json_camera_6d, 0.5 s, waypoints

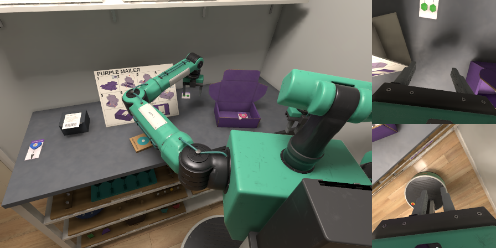R 491 30 886, -5 74 67, 99 10 -4, 30. L 36 -179 1122, -3 66 75, 100 8 -2, 80. Base. Camera 747, 4 -74 -67
{"right": {"position": [0.491, 0.030, 0.886], "rotation": [0.093, -0.668, 0.738, 0.994, 0.099, -0.035], "gripper": 0.030}, "left": {"position": [0.036, -0.179, 1.122], "rotation": [0.071, -0.751, 0.657, 0.997, 0.075, -0.022], "gripper": 0.080}, "base": [0.000, 0.000, 0.000]}

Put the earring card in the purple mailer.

{"right": {"position": [0.492, 0.029, 0.886], "rotation": [0.093, -0.668, 0.739, 0.994, 0.099, -0.036], "gripper": 0.030}, "left": {"position": [0.041, -0.251, 1.228], "rotation": [0.055, -0.789, 0.612, 0.998, 0.066, -0.006], "gripper": 0.080}, "base": [0.000, 0.000, 0.001]}
